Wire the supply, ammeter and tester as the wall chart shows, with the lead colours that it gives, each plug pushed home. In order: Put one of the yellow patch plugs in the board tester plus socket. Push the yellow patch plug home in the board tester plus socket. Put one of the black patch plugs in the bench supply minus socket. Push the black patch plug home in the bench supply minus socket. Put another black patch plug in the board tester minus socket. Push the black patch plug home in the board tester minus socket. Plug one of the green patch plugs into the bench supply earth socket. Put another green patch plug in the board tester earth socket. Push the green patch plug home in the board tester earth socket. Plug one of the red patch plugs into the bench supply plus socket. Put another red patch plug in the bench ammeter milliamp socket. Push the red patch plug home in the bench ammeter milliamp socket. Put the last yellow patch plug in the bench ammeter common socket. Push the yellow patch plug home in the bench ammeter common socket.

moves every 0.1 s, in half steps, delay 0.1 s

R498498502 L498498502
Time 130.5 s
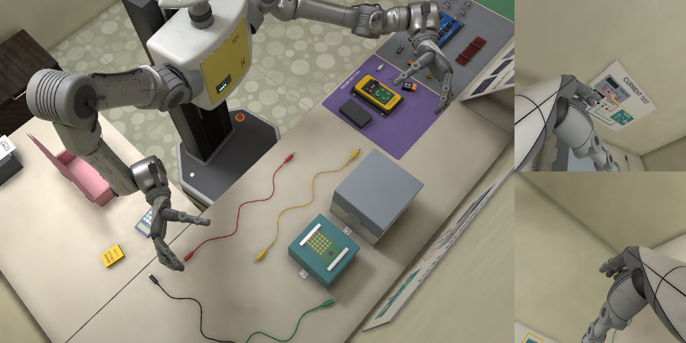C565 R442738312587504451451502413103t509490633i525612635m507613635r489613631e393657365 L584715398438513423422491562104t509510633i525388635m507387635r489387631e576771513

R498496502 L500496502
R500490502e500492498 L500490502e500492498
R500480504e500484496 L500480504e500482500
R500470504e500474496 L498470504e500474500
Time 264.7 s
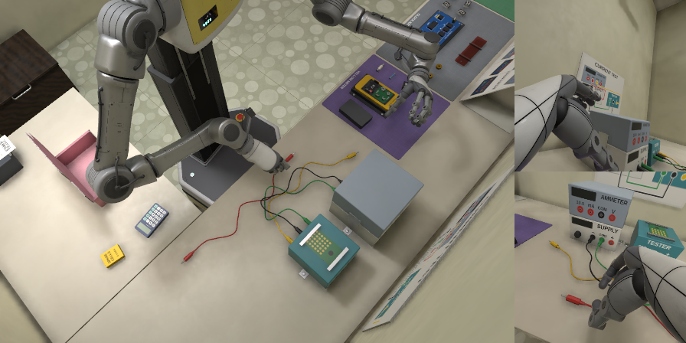C565 R495792394529591529571500430010t517532623i518570624m507547580r489544572e385736356 L587766415436530430462567564104t509510633i525388635m506387635r489387631e541746509

R535540533
R540548540e547544533
R533544533
R520538520
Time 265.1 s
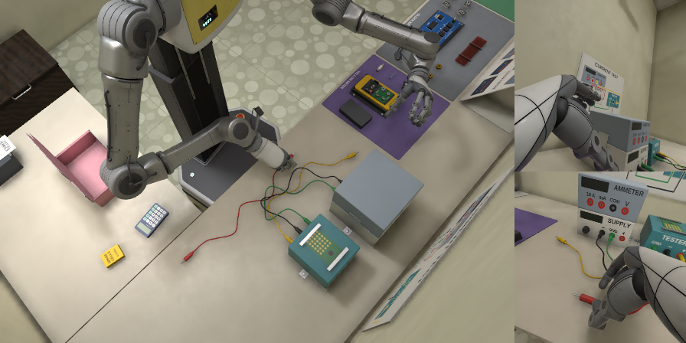C565 R502800400528591529571500430010t517532623i518570624m507547580r489544572e390742361 L587766415436530430462567564104t509510633i525388635m506387635r489387631e541746509

R507530509
R500524502
R496522500
R498514500
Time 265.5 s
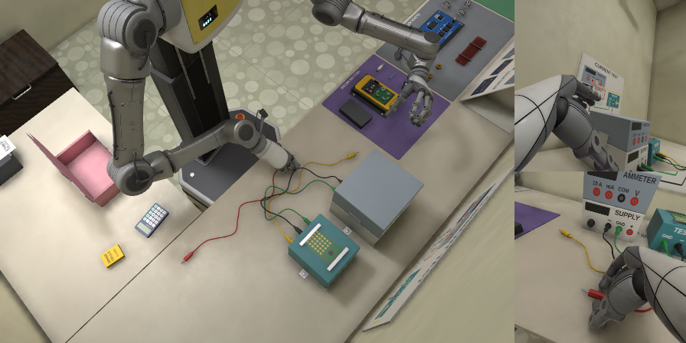C565 R504807401528591529571500430010t517532623i518570624m507547580r489544572e393746365 L587766415436530430462567564104t509510633i525388635m506387635r489387631e541746509

hold
Rt500503500i500497500
Rt500504500i500496500
hold
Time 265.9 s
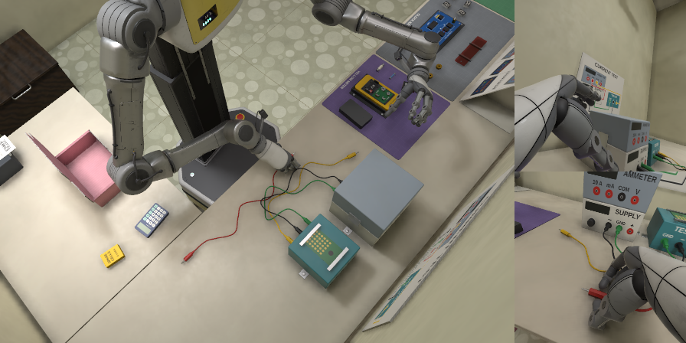C565 R504807401529591529571500430008t517533622i518568623m507547580r489544572e393746366 L587766415436530430462567563104t509510633i525388635m506387635r489387631e541746509

R496506502t500503501i500496501
Rt500503501
Rt500503501i500497501
Rt500500501i500501501
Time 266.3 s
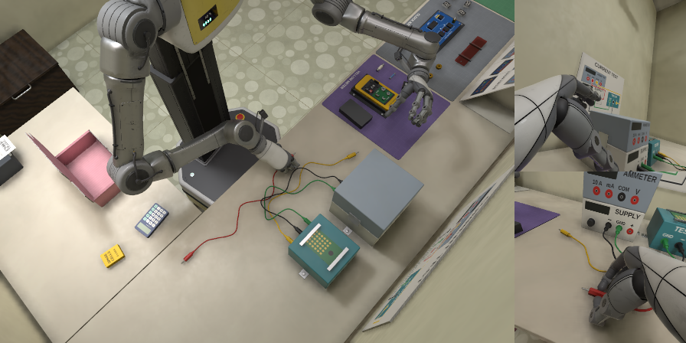C565 R504807401529591529571500430002t517537622i519564623m507547580r489544572e393746366 L587766415436530430462567564104t509510633i525388635m506387635r489387631e541746509

Rt500507498i501492497m500500498r500500498
Rt501516494i503484492m500500496r500500497
Rt502523490i504478487r500500497
Rt502522491i504480488m500500497r500500497
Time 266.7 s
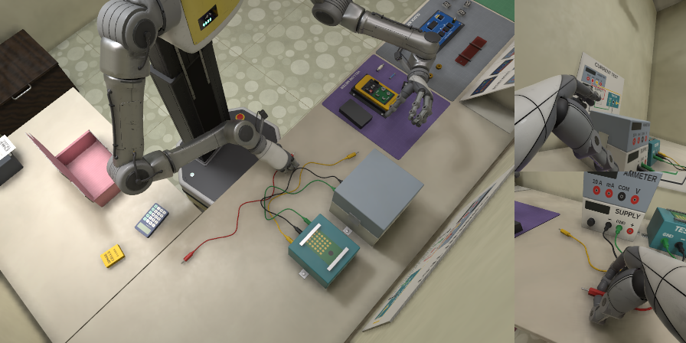C565 R504808401529591529571500430000t518539621i519561622m507547577r489544569e393746366 L587766415436530430462567564104t509510633i525388635m506387635r489387631e541746509

Rt502522491i504479488m500500497r500500497
Rt502522491m500500497r500500497
Rt502522491m500500497r500501497
Rt502522491m500500497r500501497
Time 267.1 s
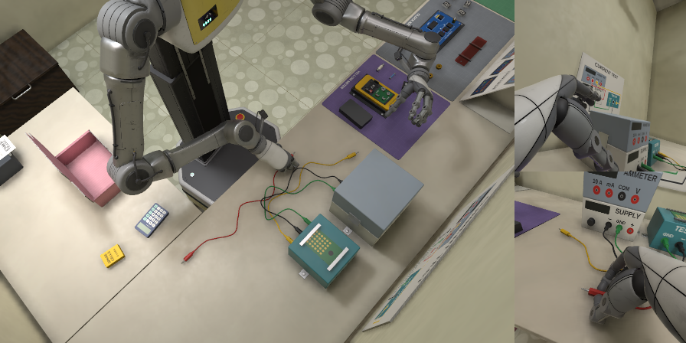C565 R504808401529591529571500430000t518539621i519561622m507547574r489544565e393746366 L587766415436530430462567564104t509510633i525388635m506387635r489387631e541746509

Rt502522491m500500497r500501497
Rt502522491m500500497r500501497
R498492502t502522491m500501497
R498472502500502500500t502522491r500501498e507492487
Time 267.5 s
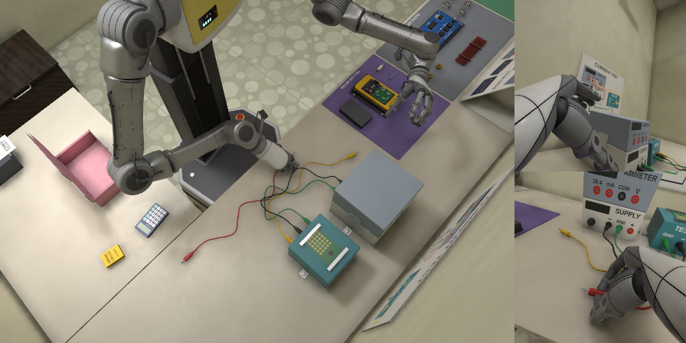C565 R504807401529591529571500430000t518539621i519561622m507547570r489545562e393746366 L587766415436530430462567564104t509510633i525388635m506387635r489387631e541746509

R500446504502512500500t502520492i504481489m500501498r500501499
R497428512504530504500t501515495i503486493m500501498r500501499
R496426522508544505500t501510496i502490495r500501499
R493434528508550505500t501513495i502487493e526546565
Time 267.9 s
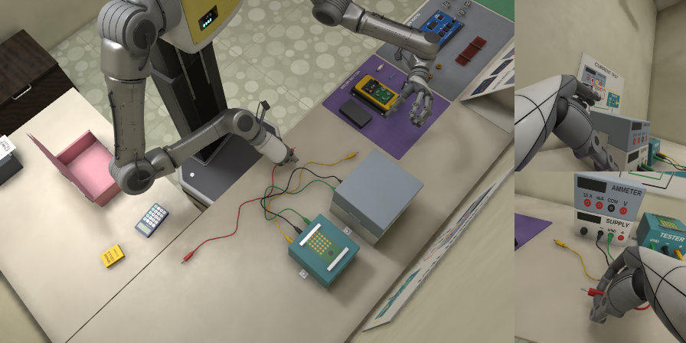C565 R503796402531591527561503421000t518539622i520562623m507549567r489547560e394747366 L587766414436530430462567564104t509510633i525388635m506387635r489387631e541746509

R499452514508550505500t501516494i501485492m500500501
R509474489510552505500t502518492i503483490
R519494464510552503500t502520491i504481489r500500501
R525506448510552503500t502523490i504479487e540522542
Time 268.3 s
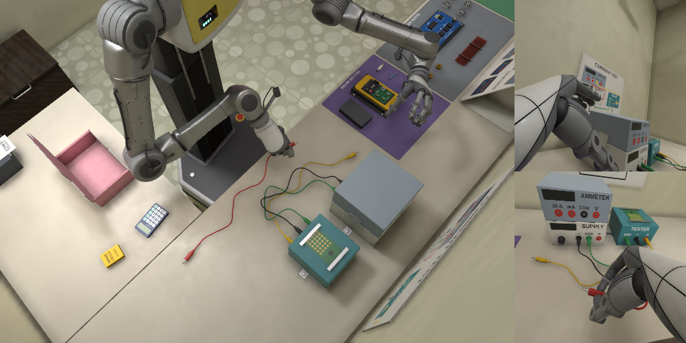C565 R505788402537590521529511405000t518539621i519561623m507549567r489547559e398756380 L587766415436530430462567563104t509510633i525388635m506387635r489387631e541746509

R528512442508552501500t502522490e545518532
R530512439508552501500t502523490i504478487
R532514437508552501500t502523490
R536516437510550499500t502523490
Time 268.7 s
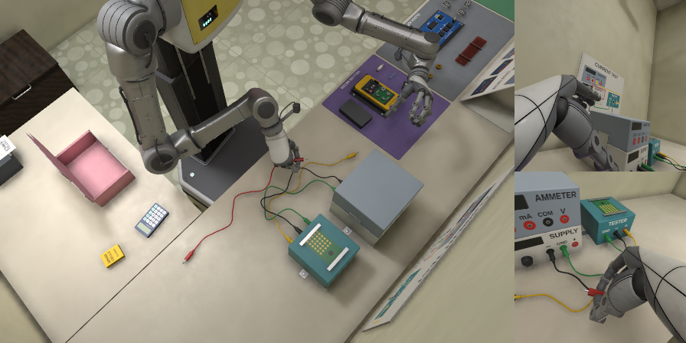C565 R511791390543589513493518402000t518540622i520561623m507549568r489547560e406760387 L587766415436530430462567564104t509510633i525388635m506387635r489387631e541746509

R538518439508550499500t502523489e566508528
R539520443508550499500t502523489e570504525
R539520449508550497500t502523489e572500523
R538520455506546497500t502523489
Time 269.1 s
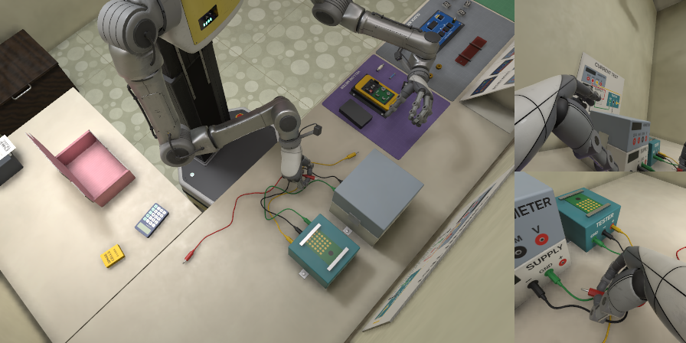C565 R520795377547588504460525412000t518540622i519561623m507549568r489547560e419762394 L587766415436530429462567564104t509510633i525388635m506387635r489387631e541746509

R538518461504540496500t502523489
R535518465504536496500t502523489
R527514472504528496500t502523489
R516506483502518498500t502523489
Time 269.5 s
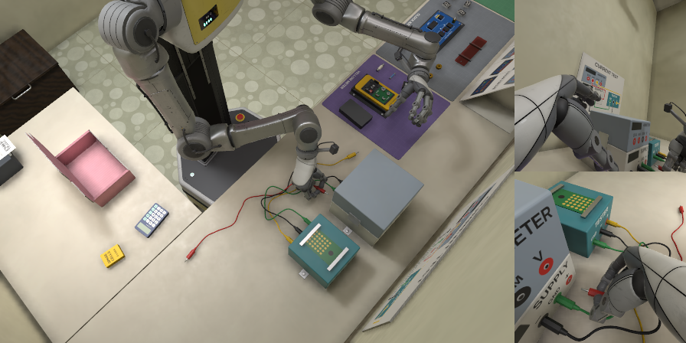C565 R528799369548587494437530428000t518540622i519561623m507549568r489547560e432761398 L587766415436530429462567563104t509510633i525388635m506387635r489387631e541746509

R505502492500510498500t502523489
Rt502518493i503483490r500500499
R498498500t501512496i502488494m500500499
Rt501510496i501490495
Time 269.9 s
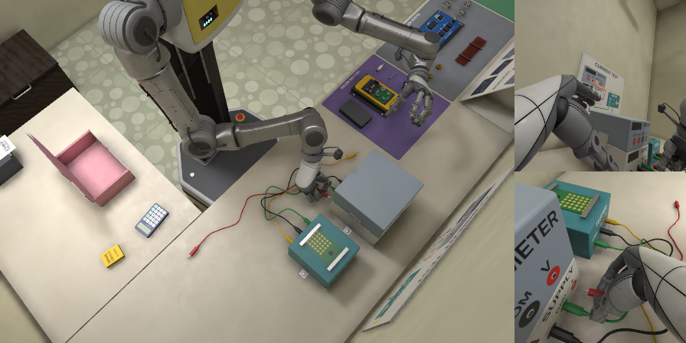C565 R529800367549587491433531432000t518540622i520561623m507549568r489547560e436761400 L587766415436530430462567563104t509510633i525388635m506387635r489387631e541746509

Rt501510496
Rt501510496
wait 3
R498498498
hold
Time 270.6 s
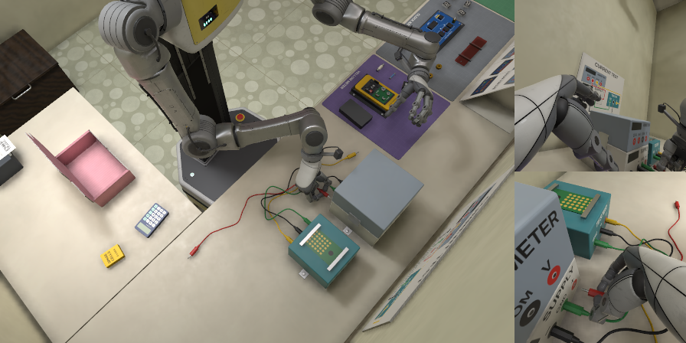C565 R529800367549587491433531432000t518539622i519561623m507549567r489547559e436760400 L587766415436530430462567563104t509510633i525388635m506387635r489387631e541746509

hold
hold
R501498494502506502500
R505498488502510502500
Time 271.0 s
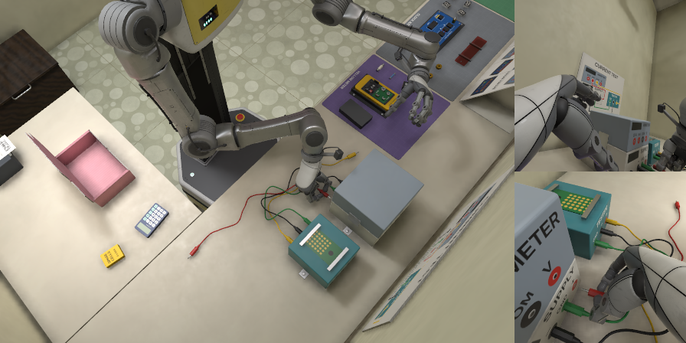C565 R529800367549587491433531432000t518539622i519561623m507549567r489547559e436760399 L587766415436530430462567563104t509510633i525388635m506387635r489387631e541746509

R507500489502508502500
R505500490
R505498492500502500500
R505496492
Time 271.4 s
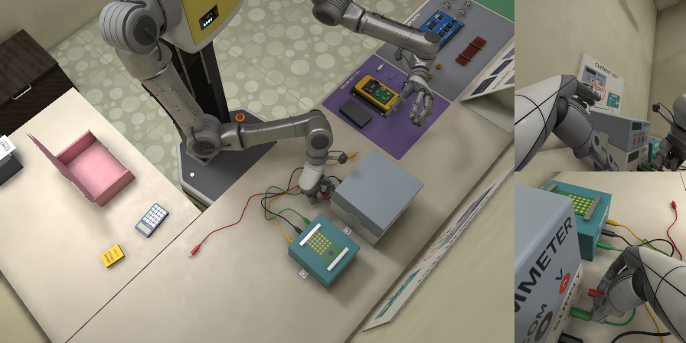C565 R531800364547588490430530436000t518539622i519561623m507549567r489547559e440759399 L587766415436530430462567563104t509510633i525388635m506387635r489387631e541746509

R507498493
R505498492
R503498492t501512496i502489494m500500501r500500501e507494487
Rt502515495i503487493
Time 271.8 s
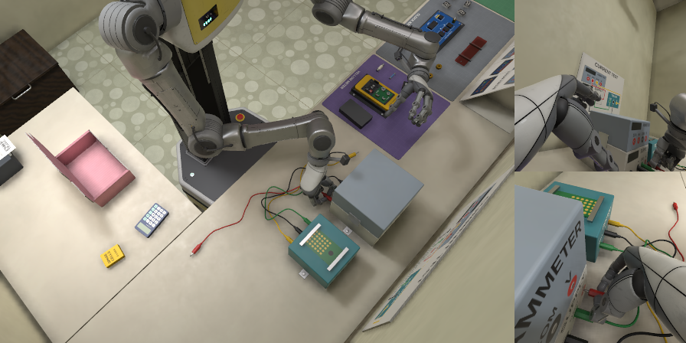C565 R532800363547588490429530436000t518539622i519561623m507549567r489547559e441759399 L587766415436530429462567563104t509510633i525388635m506387635r489387631e541746509

Rt501517493i503484491
R500500498t502519492i503482490
Rt502521491i501480488
Rt503523489i500479486
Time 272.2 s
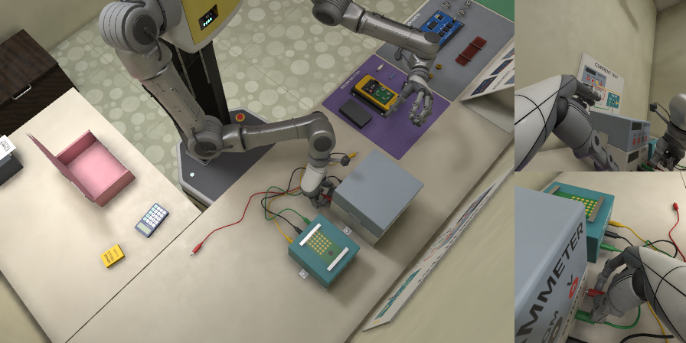C565 R532800363547588490429530436000t518540622i523561623m507549568r489547560e441758398 L587766415436530430462567563104t509510633i525388635m506387635r489387631e541746509

R502498500t503524488i502478486
R502498498t503524488i504479487
R505498494t503524489
R507498491t503524489
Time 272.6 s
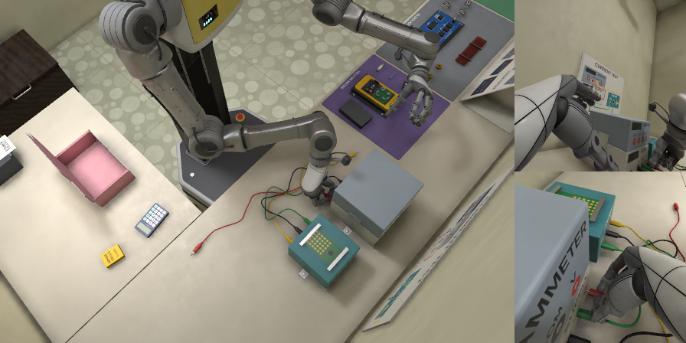C565 R533800363547588490429530436000t518539622i519560623m507549568r489547560e442758398 L587766415436530429462567563104t509510633i525388635m506387635r489387631e541746509

R509498487t503524489
R511498485t503524489
R514500483t503524489
R513500485t503524489
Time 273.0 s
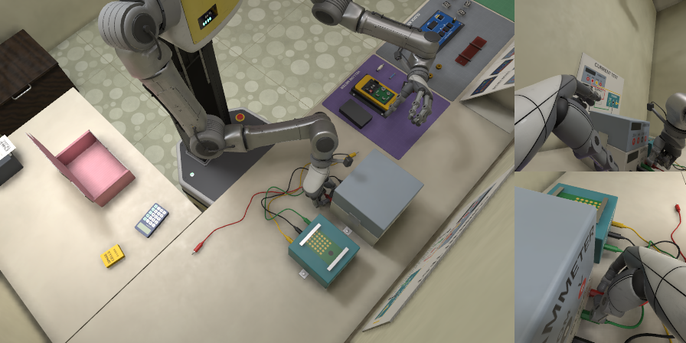C565 R534800362547588490429530436000t518540622i519561623m507549568r489547560e443758397 L587766415436530429462567563104t509510633i525388635m506387635r489387631e541746509

Rt503524489i505478487
Rt503524489
Rt503524489
Rt503524489
Rt503524489
Rt503524489
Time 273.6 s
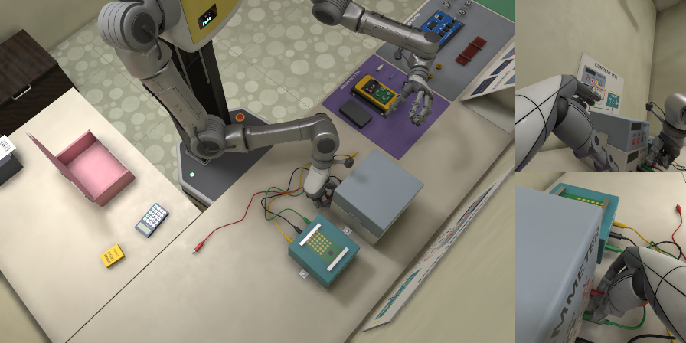C565 R535800361547588490429530436000t518540622i519561623m507549568r489547560e444757397 L587766415436530429462567563104t509510633i525388635m506387635r489387631e541746509

R507498493t503524489
R500498498t503524489
R496498502t503524489
R494498503t503524489
Rt501514494i502487493
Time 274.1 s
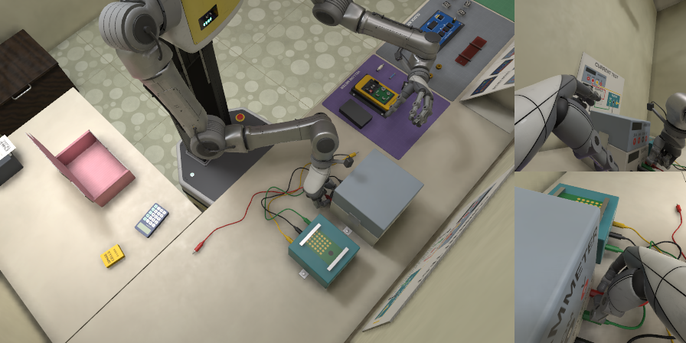C565 R534800361547588490429530436000t518540622i519561623m507549568r489547560e444758397 L587767415436530430462567564104t509510633i525388635m506387635r489387631e541746509

R496500502t500501499i500498499
Rt500499500i500501500
Rt500499500
Rt500499500
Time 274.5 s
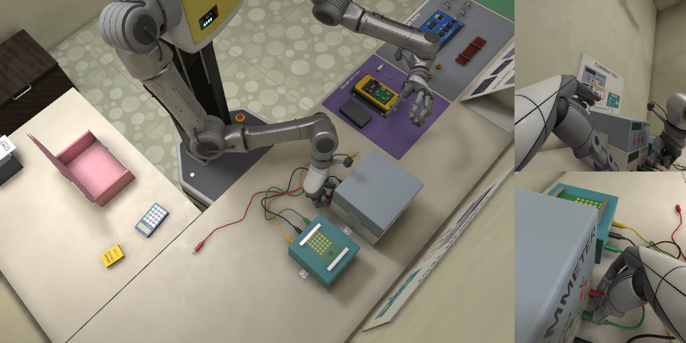C565 R534800362547588490429530436001t518538622i519562623m507549568r489547560e443758397 L587766415436530430462567563104t509510633i525388635m506387635r489387631e541746509

Ri500501500
Rt499496500i499504500
Rt499493500i499508500m500499505r500498504
R498498500i499507500m500498508r500497507
Rt500497500m500498508r500497507
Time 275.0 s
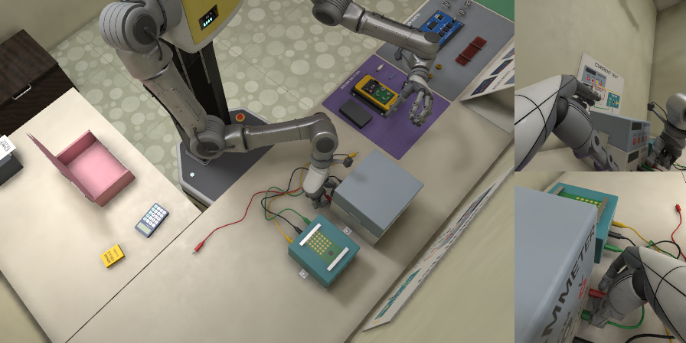C565 R534800362547588490429530436009t517532622i518568623m507548571r489546563e443758397 L587766415436530430462567563104t509510633i525388635m506387635r489387631e541746509

R496490500i500501500m500500506r500499506
R494472503m500500504
R487460511t500501500m500500503r500500503
R476458522t500504499i500496499m500500501r500500501e488504503
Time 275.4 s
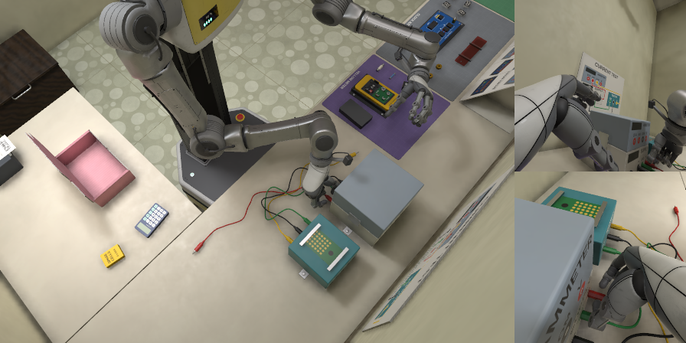C565 R533797362547588490429531436011t516531622i518571623m507547579r489544570e443758398 L587766415436530430462567563104t509510633i525388635m506387635r489387631e541746509

R474468524t500501500i500499500m500500501r500500501
R483482514
hold
hold
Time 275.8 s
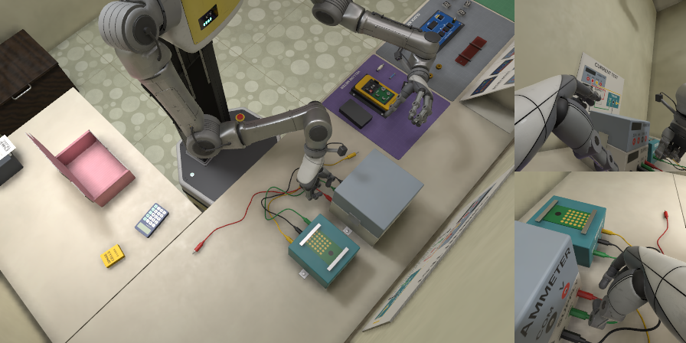C565 R530791366547588490429531436009t517532622i518570623m507547580r489544571e440759399 L587766415436530430462567563104t509510633i525388635m506387635r489387631e541746509

hold
hold
R465488487503482508500
R434480472504462516500
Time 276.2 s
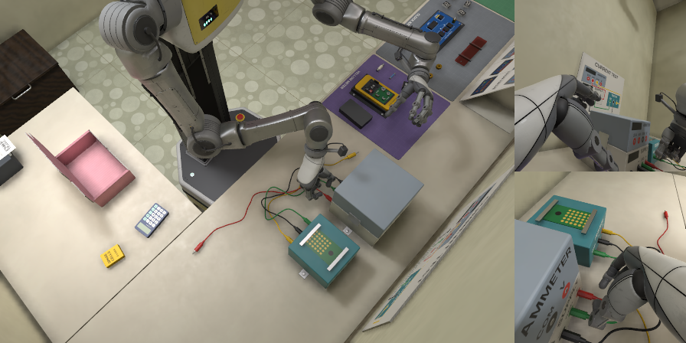C565 R530791366547588491430530435009t517532622i518570623m507547580r489544571e440759399 L587766415436530430462567563104t509510633i525388635m506387635r489387631e541746509

R417474464504454520500e428498433
R417476464504452520500e428492429
R419478464504452522500e430486433
R419482466502454522500e428480435
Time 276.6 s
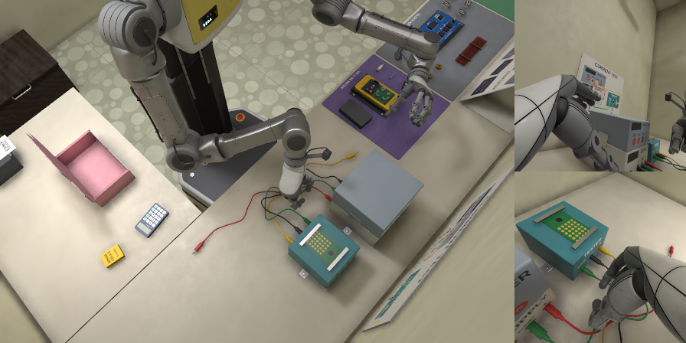C565 R513787360534594506451524416010t517532622i518570623m507547580r489544571e426759387 L587766415436530430462567564104t509510633i525388635m506387635r489387631e541746509

R419486466500454522500
R417490466496454524500
R415494466494456524500
R415496468492456523500e417456442
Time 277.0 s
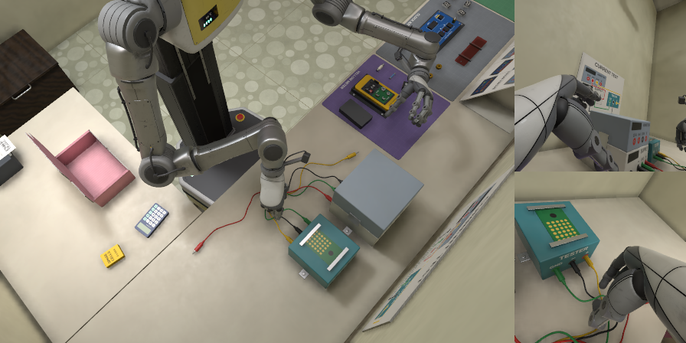C565 R495785353514598513478516404010t517532622i518570623m507547580r489544571e410754375 L587766415436530430462567563104t509510633i525388635m506387635r489387631e541746509

R415498468492454523500
R415498468492454523500
R417498468492456521500
R416498470492456521500
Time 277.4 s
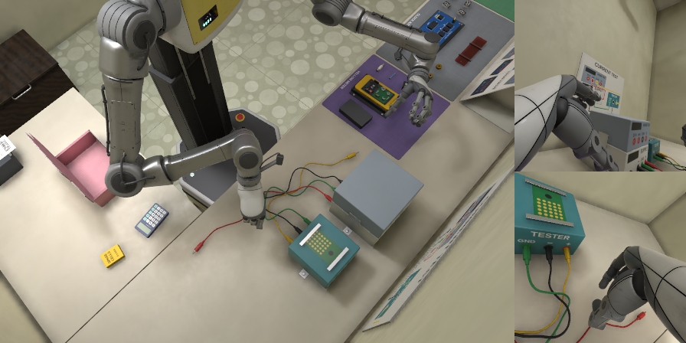C565 R477785346494600508508508401010t517532622i518570623m507547580r489544571e391744364 L587766415436530430462567564104t509510633i525388635m506387635r489387631e541746509

R414500470490454521500e415424460
R415504468488454521500e417418464
R414510470488456519500e418416472
R414514470486456517500e421416483
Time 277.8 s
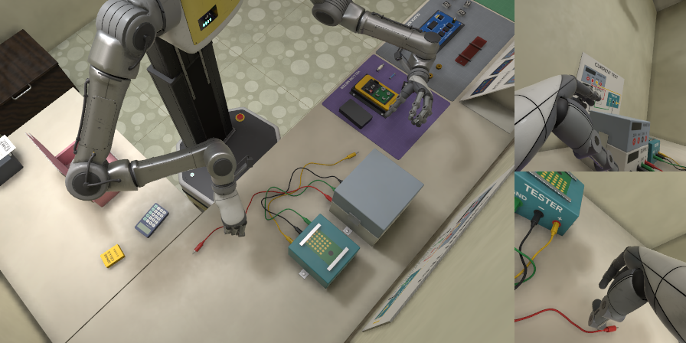C565 R459785338478597495539504408010t517532622i518570623m507547580r489544571e373729356 L587766415436530430462567564104t509510633i525388635m506387635r489387631e541746509

R412518472483456514500e425416491
R414520472481456514500
R420524474481460512500
R430522477483464508500
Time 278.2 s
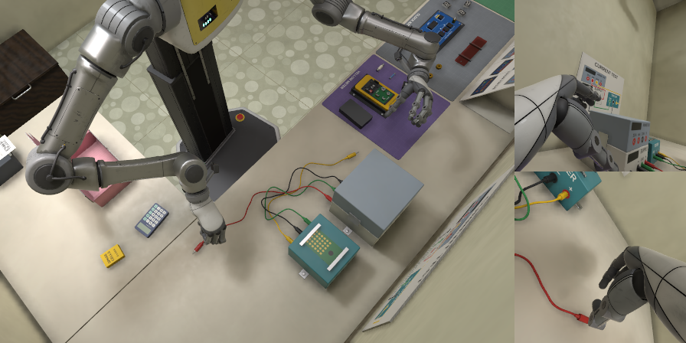C565 R441789331472593475566500425010t517532622i518570623m507547580r489544571e357712354 L587766415436530430462567564104t509510633i525388635m506387635r489387631e541746509

R449516485489474505500
R471508493494486503500
R488502499496494502500
hold
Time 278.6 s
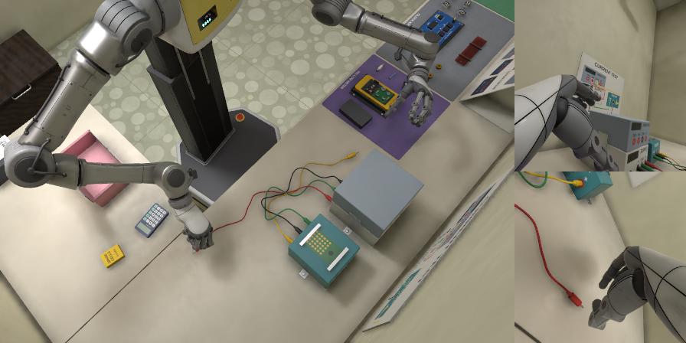C565 R432792328473589464577498436010t517532622i518570623m507547580r489544571e350703355 L587766415436530430462567564104t509510633i525388635m506387635r489387631e541746509

R500498502
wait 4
R502498502
hold
hold
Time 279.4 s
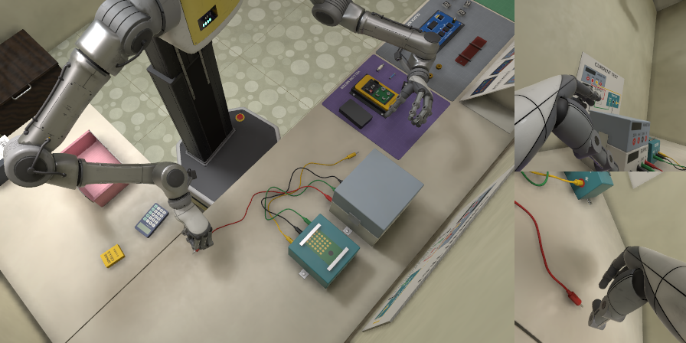C565 R432792328473589464577497437010t517532622i518570623m507547580r489544571e350703355 L587766414436530430462567564104t509510633i525388635m506387635r489387631e541746509

hold
R499532506
R499562508500502500500e513550515
R499564508
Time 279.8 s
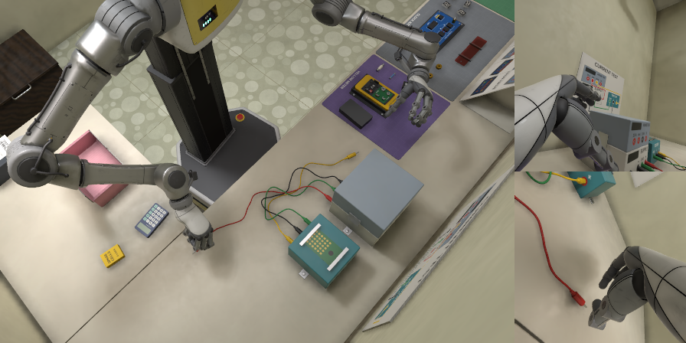C565 R432797328473589464577498436010t517532622i518570623m507547580r489544571e350705356 L587766415436530430462567564104t509510633i525388635m506387635r489387631e541746509

R498544504
R500530502
R500524502
R500514504
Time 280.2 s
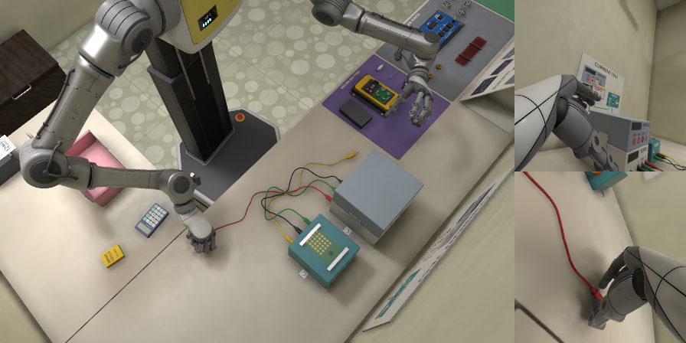C565 R432806328473589464577498436010t517532622i518570623m507547580r489544571e352713359 L587766414436530430462567564104t509510633i525388635m506387635r489387631e541746509

hold
Rt500502501i500497501
Rt500504501i500496501
hold
Rt501505500i501495500
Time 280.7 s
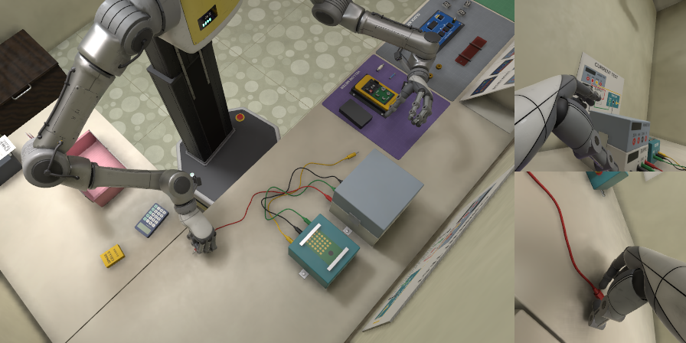C565 R432807328473589464577497436008t517533622i518569624m507547580r489544571e352714359 L587766415436530430462567564104t509510633i525388635m506387635r489387631e541746509

Rt501505500i501494500
Rt501505500
Rt501505500i501495500
Rt500501500i501495500
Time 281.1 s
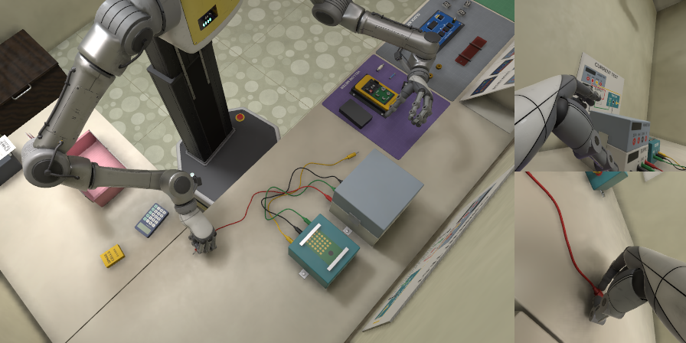C565 R432807328473589463577497436001t518538622i518565624m507547580r489544571e352714359 L587766415436530430462567564104t509510633i525388635m506387635r489387631e541746509

Rt501508497i502491496m500500499r500500499
Rt502517492i504482490m500500497r500500497
Rt503524488i505477485m500500496
R496506504t503523489i502479488r500500497
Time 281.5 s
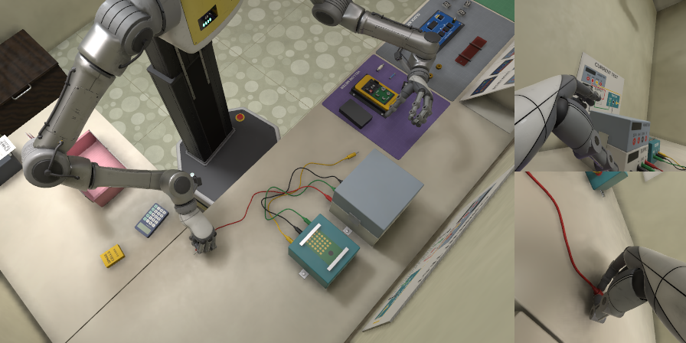C565 R432807328473589463577497436000t518540622i521563622m507547579r489544570e352714360 L587766415436530430462567564104t509510633i525388635m506387635r489387631e541746509

Rt503523490m500500497r500500497
Rt503524489m500500497r500500497
Rt503524489m500500497r500500497
Rt503524489m500500497r500501497
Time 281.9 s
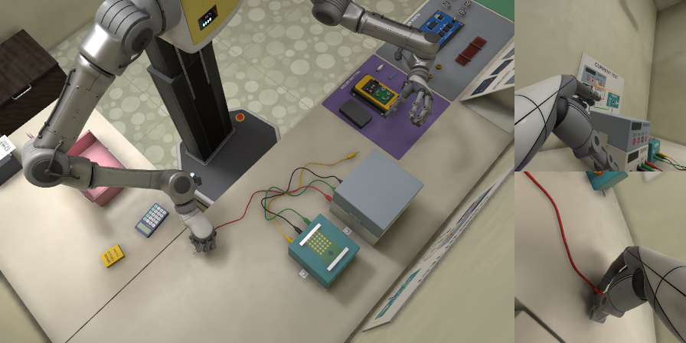C565 R432807329473589464577497436000t518540622i519563623m507547574r489544566e352714360 L587766415436530430462567564104t509510633i525388635m506387635r489387631e541746509

Rt503524489m500500497r500501497
Rt503524489m500500497r500501497
Rt503524489m500501497
Rt503524489r500501498
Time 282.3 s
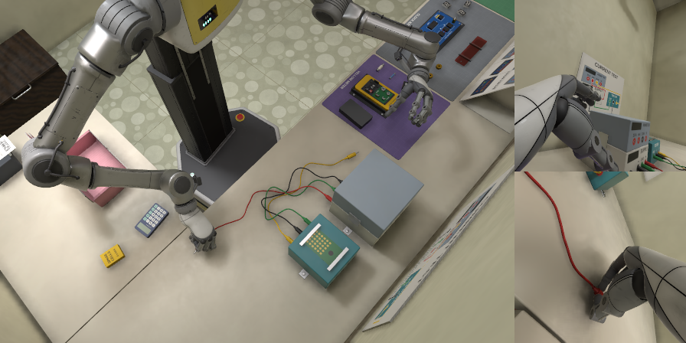C565 R432807329473589464577497436000t518540622i519563622m507547570r489545562e352714360 L587766415436530430462567564104t509510633i525388635m506387635r489387631e541746509

Rt503524489m500501499
R498496502t503524489m500501499r500501499
R502476504t503524489
R519456514500494500500t503523489i504480489
R553450535500480500500t502517492i503485493e516488477
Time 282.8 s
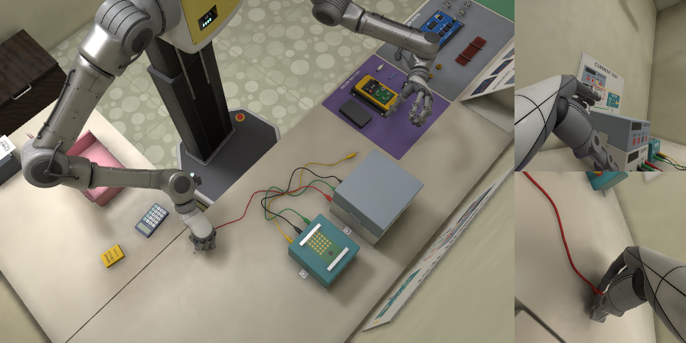C565 R432805329473589464577498436000t518540622i519563623m507548568r489546560e352713359 L587766414436530430462567564104t509510633i525388635m506387635r489387631e541746509

R584454552500468500500t502512495i502490496m500501499r500501499e532504475
R599460559500462500500t501511495e542516476
R602464564500460500500t502514493i501488494e550524477
R602468564500460500500t502517492i502485492m500499501r500500501
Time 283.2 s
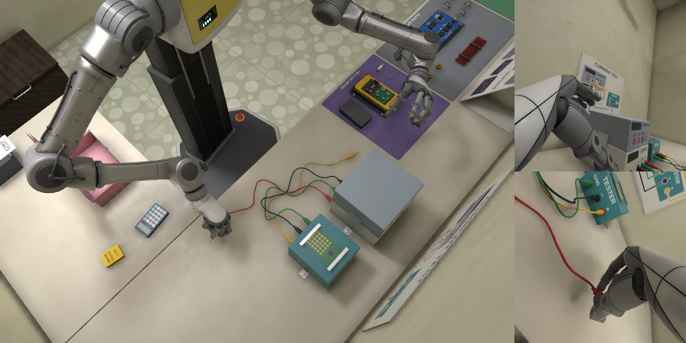C565 R447796337480589459588498452000t518540622i520563623m507549567r489547559e357713355 L587766415436530430462567564104t509510633i525388635m506387635r489387631e541746509

R602470564502460500500t502519491i503483491
R602470564502458500500t503522489i504481489
R602470564500458500500t503524488i503479488e575524473
R602472564500460500500t503523488i501479487e583522472
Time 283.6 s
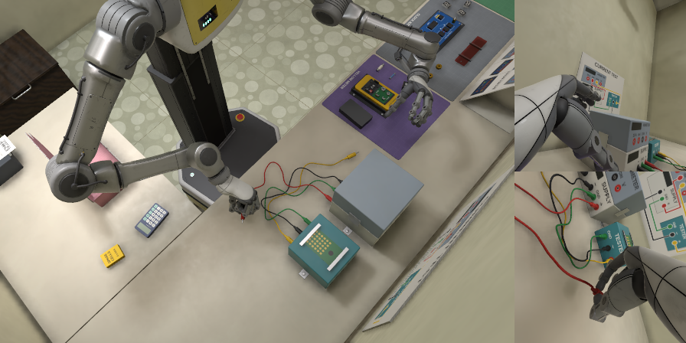C565 R469790350492589455598498479000t518541622i522563623m507548568r489547560e369719351 L587766414436530430462567564104t509510633i525388635m506387635r489387631e541746509

R602472564502460500500t503523488e589520474
R602472564502460500500t503524488e593516477
R603472562502460500500t504524488i504479488e597510477
R603472562502460500500t504524488e603504477
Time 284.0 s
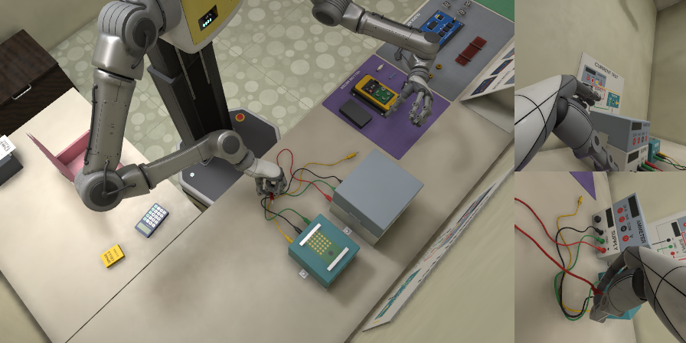C565 R491785363504589454600499508000t518540622i519563623m507548568r489547560e387724345 L587766415436530430462567564104t509510633i525388635m506387635r489387631e541746509

R603472562502460500500t504524488e607498478
R603472562502460500500t504524488e610492480
R601472560502460500500t504524488e610484482
R599474557502462500500t504524488e610478486
